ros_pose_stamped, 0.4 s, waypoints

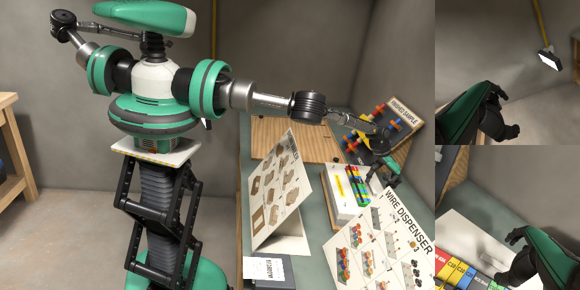R 266 -801 112, -9 19 -98, 24 -95 -20, 68, tips 15 5 125, 24 88 126, 6 88 125, -10 39 64, -21 39 59. L 404 289 337, 1 -1 -100, -83 -56 0, 38, tips 15 -10 124, 16 -83 126, 7 -44 74, -10 -41 66, -21 -39 59. Base. Camera -908 -606 826, 81 33 -49, 39 -92 3
right_pose: {position: {x: 0.2659, y: -0.8009, z: 0.1124}, orientation: {x: -0.986, y: -0.127, z: 0.031, w: 0.100}}
right_gripper: {position: 0.0680}
right_thumb: {thumb_x: 0.0152, thumb_y: 0.0052, thumb_z: 0.1245}
right_index: {index_x: 0.0238, index_y: 0.0882, index_z: 0.1256}
right_middle: {middle_x: 0.0064, middle_y: 0.0882, middle_z: 0.1254}
right_ring: {ring_x: -0.0100, ring_y: 0.0394, ring_z: 0.0644}
right_little: {little_x: -0.0215, little_y: 0.0388, little_z: 0.0590}
left_pose: {position: {x: 0.4038, y: 0.2892, z: 0.3373}, orientation: {x: 0.884, y: -0.467, z: 0.006, w: 0.002}}
left_gripper: {position: 0.0379}
left_thumb: {thumb_x: 0.0152, thumb_y: -0.0105, thumb_z: 0.1242}
left_index: {index_x: 0.0155, index_y: -0.0829, index_z: 0.1255}
left_middle: {middle_x: 0.0066, middle_y: -0.0437, middle_z: 0.0743}
left_ring: {ring_x: -0.0097, ring_y: -0.0405, ring_z: 0.0657}
left_little: {little_x: -0.0213, little_y: -0.0385, little_z: 0.0592}
base: {forward: 0.0000, left: 0.0000, turn_left: 0.000}

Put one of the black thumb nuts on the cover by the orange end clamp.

right_pose: {position: {x: 0.3182, y: -0.7391, z: 0.1796}, orientation: {x: -0.991, y: -0.093, z: 0.021, w: 0.088}}
right_gripper: {position: 0.0682}
right_thumb: {thumb_x: 0.0152, thumb_y: 0.0049, thumb_z: 0.1246}
right_index: {index_x: 0.0237, index_y: 0.0881, index_z: 0.1256}
right_middle: {middle_x: 0.0063, middle_y: 0.0880, middle_z: 0.1255}
right_ring: {ring_x: -0.0100, ring_y: 0.0399, ring_z: 0.0653}
right_little: {little_x: -0.0216, little_y: 0.0386, little_z: 0.0589}
left_pose: {position: {x: 0.4035, y: 0.2896, z: 0.3373}, orientation: {x: 0.884, y: -0.467, z: 0.006, w: 0.002}}
left_thumb: {thumb_x: 0.0144, thumb_y: -0.0101, thumb_z: 0.1242}
left_index: {index_x: 0.0156, index_y: -0.0836, index_z: 0.1255}
left_middle: {middle_x: 0.0066, middle_y: -0.0437, middle_z: 0.0744}
left_ring: {ring_x: -0.0097, ring_y: -0.0405, ring_z: 0.0652}
left_little: {little_x: -0.0208, little_y: -0.0386, little_z: 0.0589}
